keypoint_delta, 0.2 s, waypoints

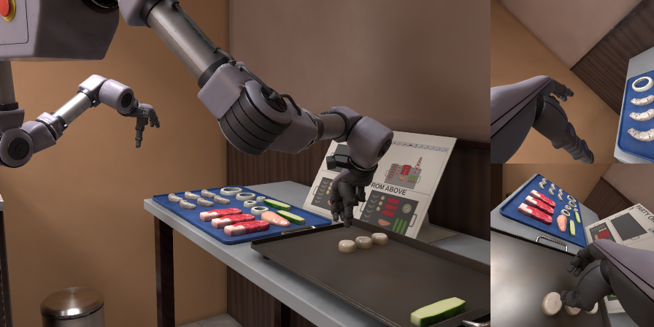R 228 317 1075, -1 100 -1, -14 1 99, 36, tips 15 21 124, 23 72 125, 5 72 125, -11 40 66, -27 38 59. L -315 173 1530, -1 88 48, -29 45 -84, 96, tips 15 12 123, 26 -105 124, 5 -106 125, -16 -106 122, -40 -102 103. Base. Camera 1261, 0 17 98, 100 0 0

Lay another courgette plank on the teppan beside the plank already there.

R476498576484500506517499497t500500500i500499500m500500500r500500500l500500500 L499499501501500498502502498 B500500500
